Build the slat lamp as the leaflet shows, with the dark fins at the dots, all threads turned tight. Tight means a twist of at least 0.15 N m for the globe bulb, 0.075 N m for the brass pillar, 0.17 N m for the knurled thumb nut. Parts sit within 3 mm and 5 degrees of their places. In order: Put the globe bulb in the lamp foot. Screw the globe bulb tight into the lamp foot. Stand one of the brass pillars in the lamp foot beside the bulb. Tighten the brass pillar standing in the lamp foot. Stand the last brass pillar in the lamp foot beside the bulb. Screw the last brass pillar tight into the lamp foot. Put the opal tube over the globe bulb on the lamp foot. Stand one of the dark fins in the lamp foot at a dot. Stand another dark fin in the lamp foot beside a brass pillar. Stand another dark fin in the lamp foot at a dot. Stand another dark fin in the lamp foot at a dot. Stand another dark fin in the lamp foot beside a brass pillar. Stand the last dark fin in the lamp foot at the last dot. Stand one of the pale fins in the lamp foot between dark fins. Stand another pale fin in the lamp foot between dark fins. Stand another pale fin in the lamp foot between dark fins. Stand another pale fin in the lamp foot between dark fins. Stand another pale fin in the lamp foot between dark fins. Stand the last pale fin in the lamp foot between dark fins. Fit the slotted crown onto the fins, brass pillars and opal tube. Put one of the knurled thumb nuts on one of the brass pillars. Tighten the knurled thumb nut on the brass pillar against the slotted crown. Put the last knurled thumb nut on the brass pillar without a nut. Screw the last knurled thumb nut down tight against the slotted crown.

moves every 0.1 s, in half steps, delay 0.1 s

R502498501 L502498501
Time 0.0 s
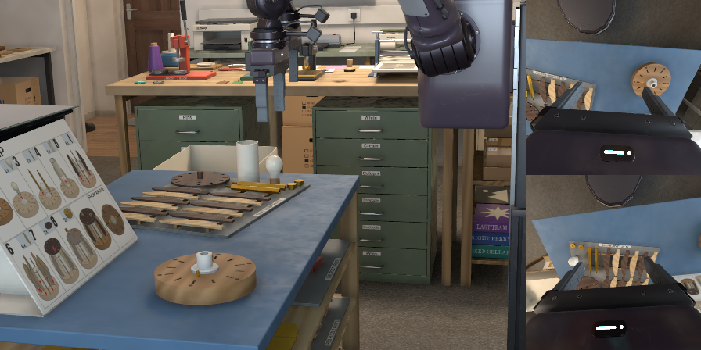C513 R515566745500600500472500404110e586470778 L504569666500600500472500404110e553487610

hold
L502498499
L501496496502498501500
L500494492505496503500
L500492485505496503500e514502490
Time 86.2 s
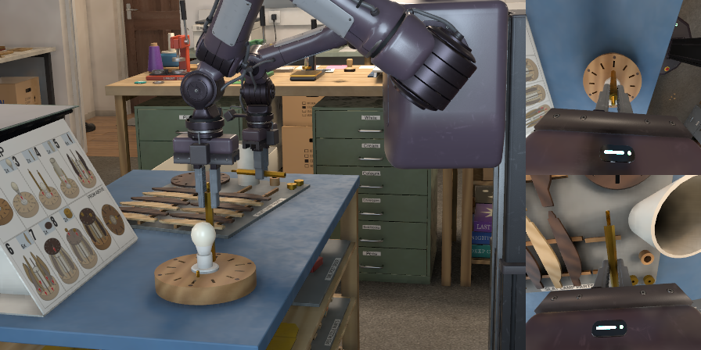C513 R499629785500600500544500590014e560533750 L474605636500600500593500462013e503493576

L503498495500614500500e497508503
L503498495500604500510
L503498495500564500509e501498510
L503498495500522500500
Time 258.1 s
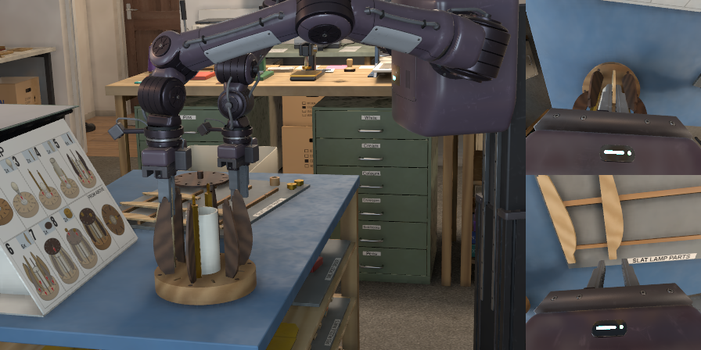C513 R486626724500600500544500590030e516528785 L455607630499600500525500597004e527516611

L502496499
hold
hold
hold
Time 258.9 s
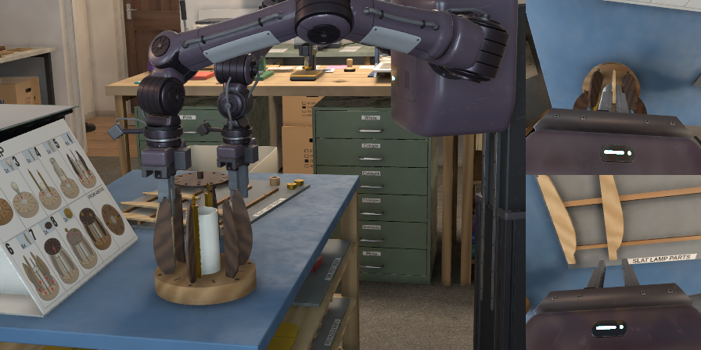C513 R486626724500600500544500590030e516528785 L455607630499600500525500597004e527516611

L504500501
L506498505
hold
L504498501
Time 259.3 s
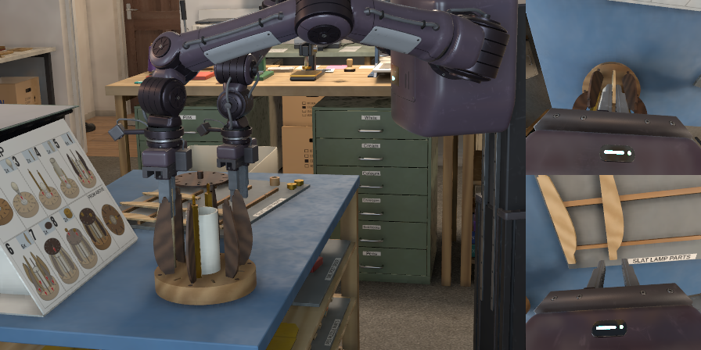C513 R485626724500600500544500590030e516528785 L456607630499600500525501597004e527516610

L504500499
L504506499
L504510499
L504510499
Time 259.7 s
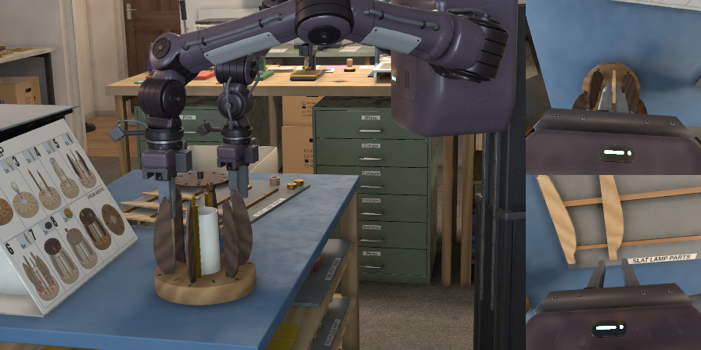C513 R486626724500600500544500590030e516528785 L455608630499600500525500597004e527516610

L504510499
L504510499
L504510499
L504510501
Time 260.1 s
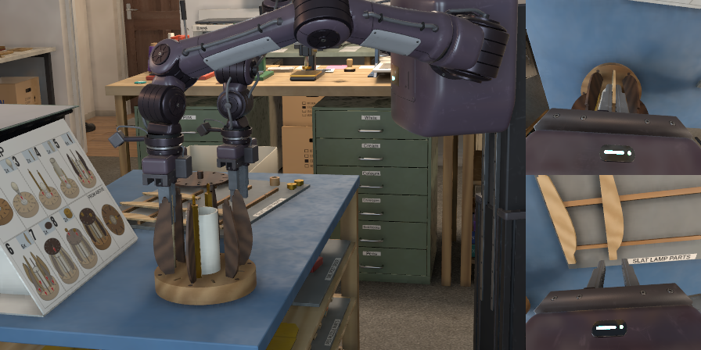C513 R486626724500600500544500590030e516528785 L455610630499600500525500597004e527518610

L504506501
hold
L504502499
hold
hold
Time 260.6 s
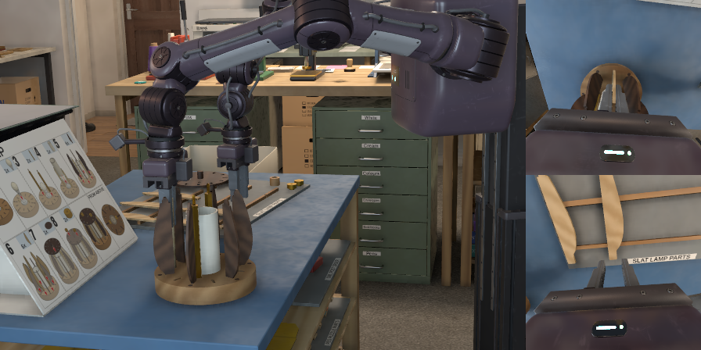C513 R486626724500600500544500590030e516528785 L455611630499600500525500597004e526518610

R502504499 L504502499500502500510
R500510500 L504502501500502500505
R498524501
R498534501
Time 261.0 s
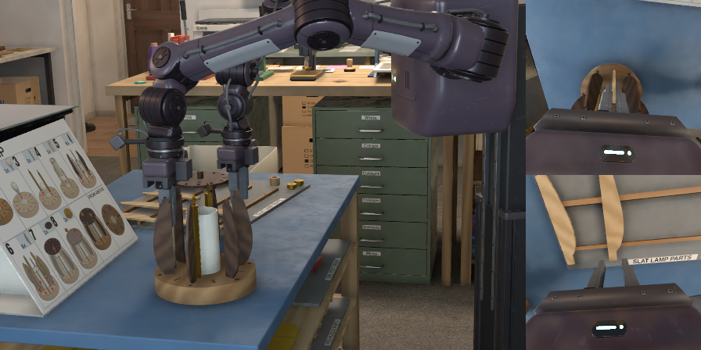C513 R485627724500600500544500590030e516528785 L455611630499600500526500597004e526519610

R500536500 L504502499
R502534499
R502524499 L504498499
R502510499500500500470
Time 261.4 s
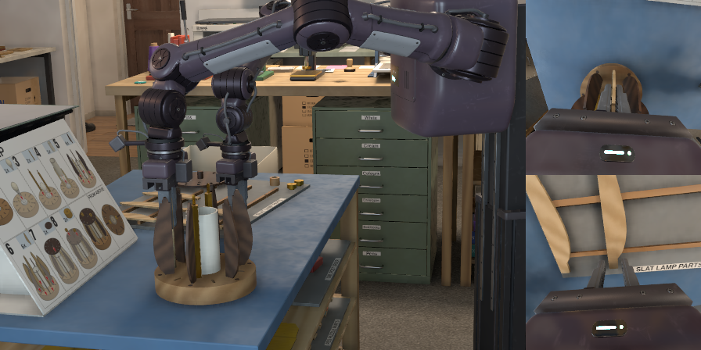C513 R485635725500600500544500590030e515532784 L455612630499600500526500597008e526519610

R502502499
hold
hold
hold
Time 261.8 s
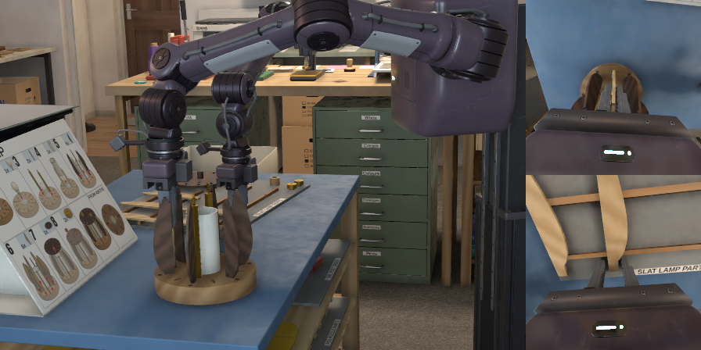C513 R485637724500600500544500590030e515533783 L455612630499600500526500597008e526519610

hold
hold
hold
L502498499
R502492499 L498494501
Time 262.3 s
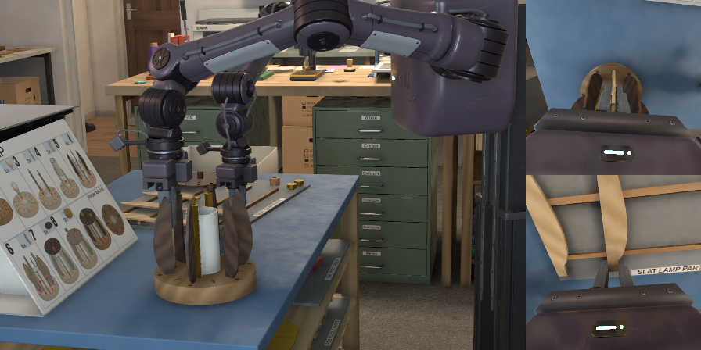C513 R485637724500600500544500590017e515533783 L455612630499600500526500597008e526519610

R502484499 L490490503
R503468497498492501500 L475482507
R502458491494482502500 L462476511
R496458480487466504500 L458472514
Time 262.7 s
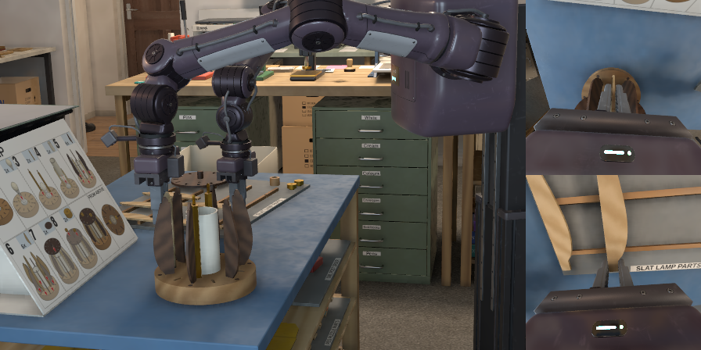C513 R485632724500600499540501592017e515532784 L451609631499600500526500597008e525519615

R493462471479448506500e514482519 L465470516502500499518
R493466462474436512500e518486524 L483464526510500499500
R494470460471430515500e521492529 L499454538521500500500
R496470457468430520500 L517444549534500496500
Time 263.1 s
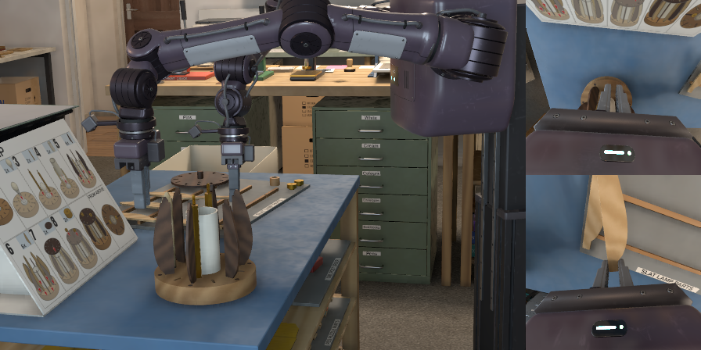C513 R483624717497598481499519598017e519528789 L443602637500600506526494596016e522523629

R495470456468430526500 L529436562543502491500
R493470456469432530500 L546436572548502486500
R491470457470434534500 L560442576550500477500e507480469
R491468457470436538500 L570452573547498469500e505490476
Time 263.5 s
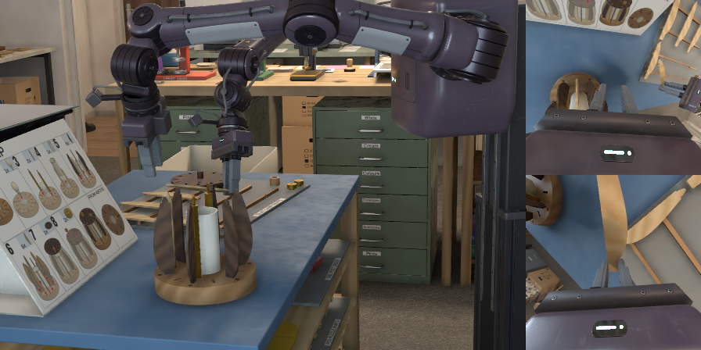C513 R481618708495590457445534576017e524528796 L450588652508592538525461589026e523518625

R493468456470440540500 L573460570542498465500e505498480
R494472460474446539500 L566474562536498466500
R494474466478456538500 L556486548528498473500
R495480476483470528500 L538496530518498482500
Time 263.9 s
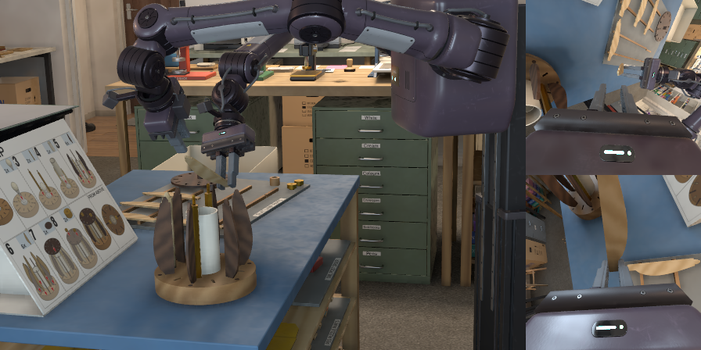C513 R479612699494577436410524537017e527530799 L463580666527573563511433573026e525516618

R500488487490484515500 L521498515
R503494495 L512500505503500497500
R503498497
R501498498500500500500
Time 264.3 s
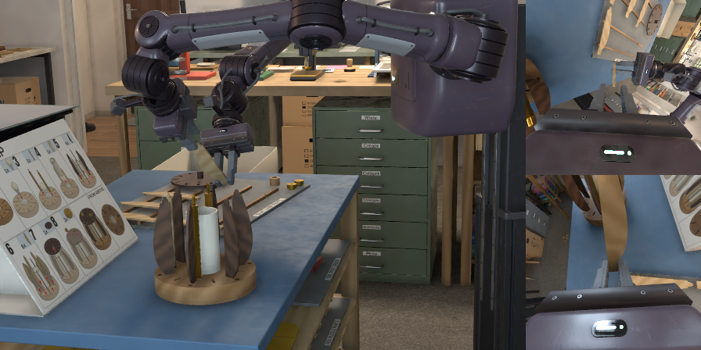C513 R479610697493572431405517526017e528531800 L466580670531568567507428569026e525519615

hold
hold
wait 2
L508500498
hold
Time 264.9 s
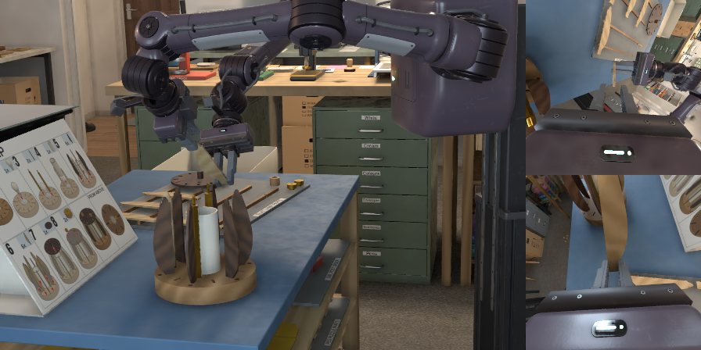C513 R478610697493572431405517526017e528531800 L466580670531568567507428569026e525519616

hold
hold
L507502504
L509508510
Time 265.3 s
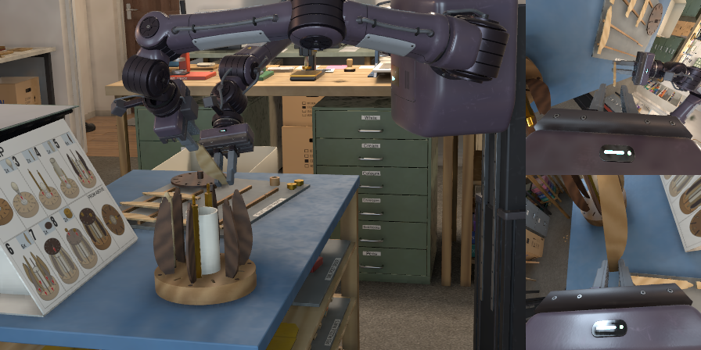C513 R478610697493572431405517526017e528531800 L466580670531568567507428569026e525519615

L513518517
L516528527
L521536536
L522538539
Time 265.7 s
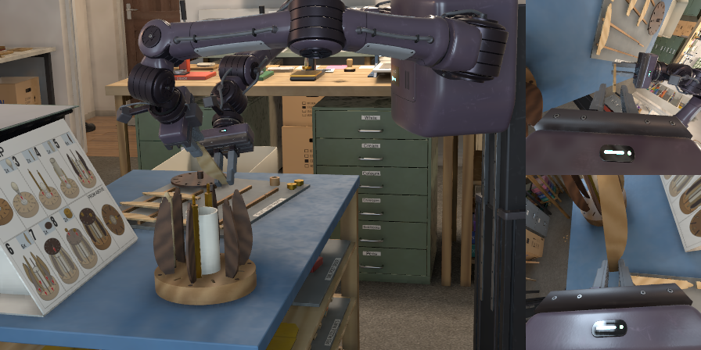C513 R478610697493572431405517526017e528531800 L468585675531568567507428569026e524522614

L523534535
L519528528
L513518517
L509508510500500500474
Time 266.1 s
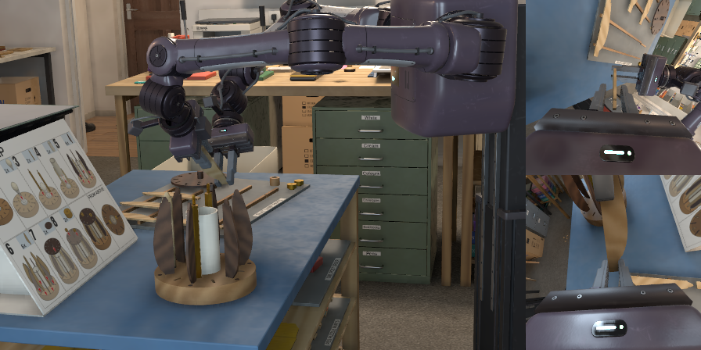C513 R478610697493572431405517526017e528531800 L472593682531568567506428570026e524530611

L507502504
hold
hold
hold
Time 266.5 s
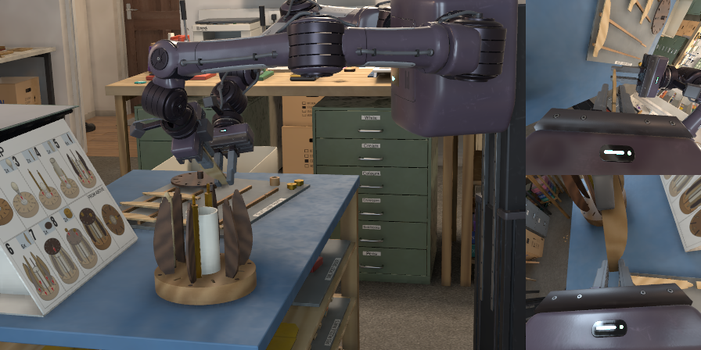C513 R478610697493572431405517526017e528531800 L472593683531568567506428570011e524531611

hold
R504498499500500500514
hold
hold
hold
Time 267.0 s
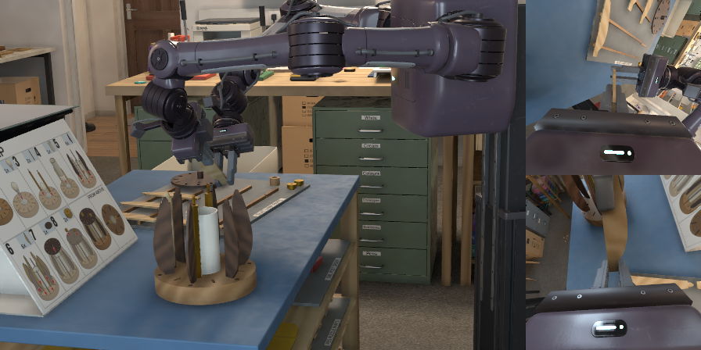C513 R478610697493572430405517526017e528531800 L472593683531567567506428569004e524531611

hold
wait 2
R502496501
R504492505 L503498495
R504482513 L496498487496496501500
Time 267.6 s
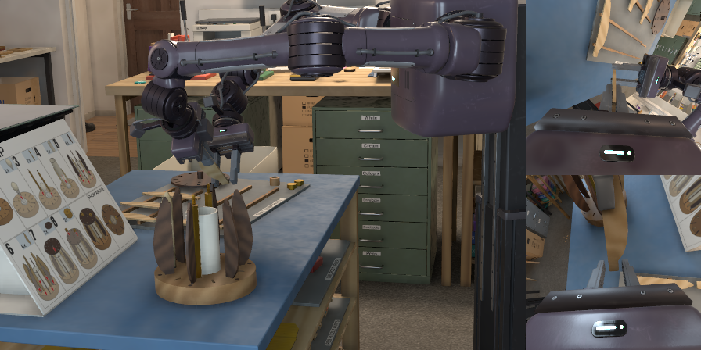C513 R479609697493572430405517526031e528531801 L472593683531568567506428570004e524531611

R504476522502502499500 L487496477492488500500
R504480522506508492500 L472492456486478502500
R503490516510516485500 L458488435478470504500
R500506508514526477500 L447488420474464505500
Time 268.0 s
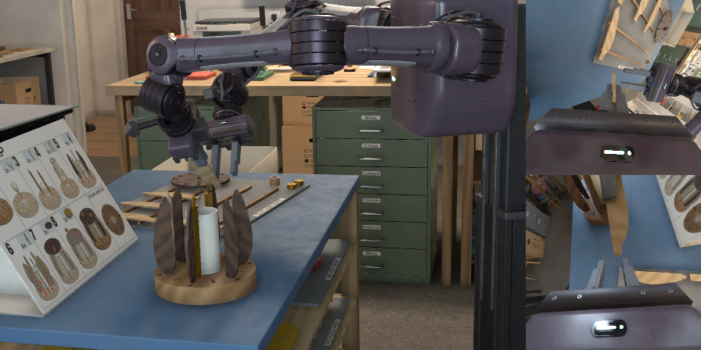C513 R479606701493573432406519529031e531529803 L468593678524572565500433574004e525529609

R499518502518534470500e471484473 L443490413473460508500
R498524499520538469500 L443494406472460510500
R496524499521542471500 L445496404472462510500
R498524499521544471500 L448502403473464508500
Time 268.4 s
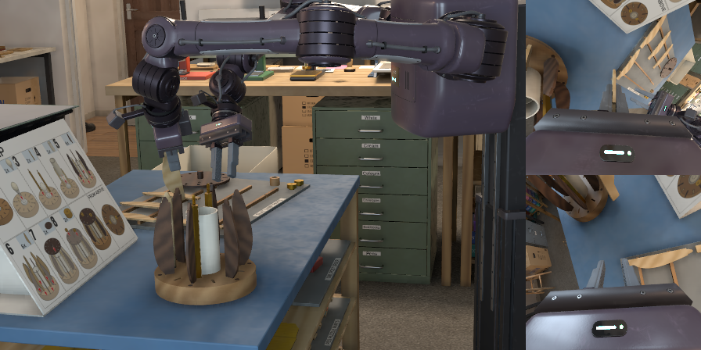C513 R478609702494582443422531554031e527527798 L455591659503585553480449584004e528525604

R498522501523544472500 L452508400472466504500
R500522500522546477500 L461518397473468500500e487486535
R498524501523548479500 L471524396474470497500e485488542
R498522501523548479500 L492526394472470491500e483502542
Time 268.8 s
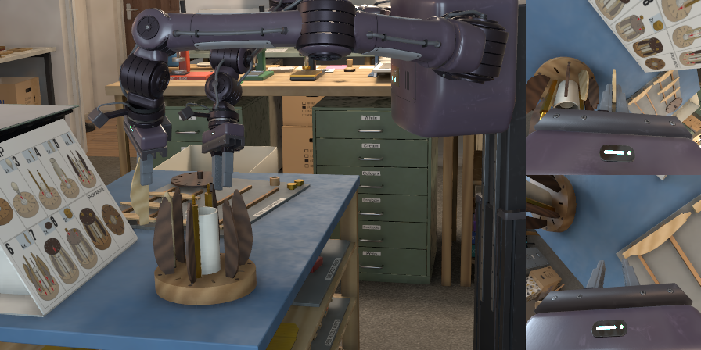C513 R477614702496591460452534581031e520526790 L444593636489594533459466584004e527522606

R498520501522548483500 L514528398471470488500
R500522500523550485500 L537528412472470483500
R498520501521552487500 L557526431474474483500e500500500
R498520501522552489500 L562522463481480487500
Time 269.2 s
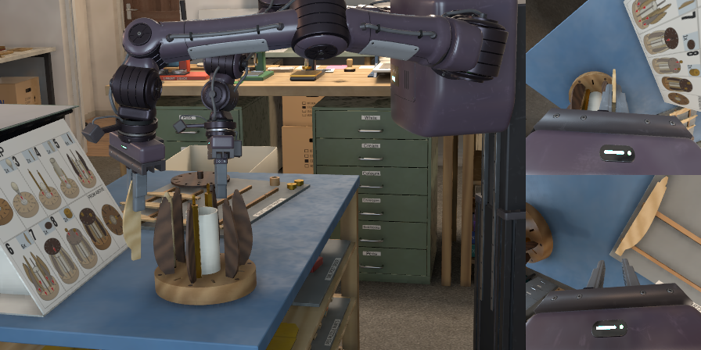C513 R476620703498597478491522597031e513526779 L445599614493599510437488577004e526522610

R501520502521550492500 L560518493489488491500
R500518500519546494500 L553514516
R499514502517542495500 L540508528499498498500
R501510502512530497500 L526504526e505492494
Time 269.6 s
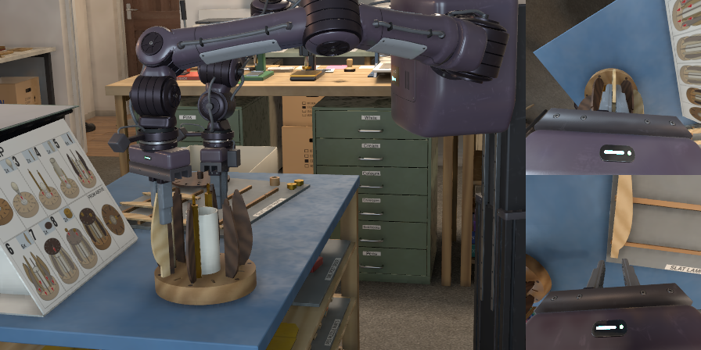C513 R475624703499600494530506595031e509529768 L457604610500600500430500571004e530520601

R501506502506516500500 L517502516e501488504
hold
L505498503
R502498501500500500500
